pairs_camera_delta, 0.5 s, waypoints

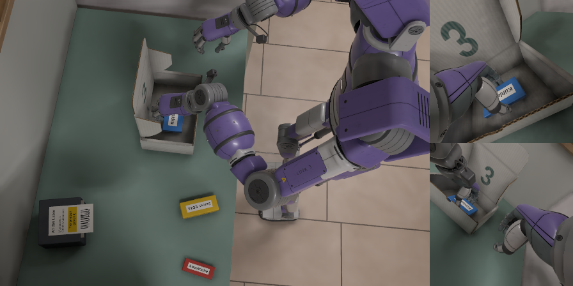R -15 -276 1421, -20 35 92, -97 4 -22, 31, tips 15 24 124, 21 70 125, 4 70 125, -13 70 121. L -124 -94 1445, -5 28 96, 99 11 2, 53, tips 15 -11 125, 21 -79 125, 4 -79 125, -12 -79 121. Base. Camera 1354, 6 -34 -94

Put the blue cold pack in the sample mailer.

R: position x=+0 y=+0 z=+0 grip=-1 index index_x=+0 index_y=-1 index_z=+0 middle middle_x=+0 middle_y=+0 middle_z=+0 ring ring_x=+0 ring_y=+0 ring_z=+1 | L: position x=+1 y=+3 z=+3 rotation rx=+0.0 ry=+0.0 rz=-0.1 grip=-13 thumb thumb_x=+0 thumb_y=+0 thumb_z=+0 index index_x=+0 index_y=+0 index_z=+0 | base forward=+0 left=+0 turn_left=+0.0
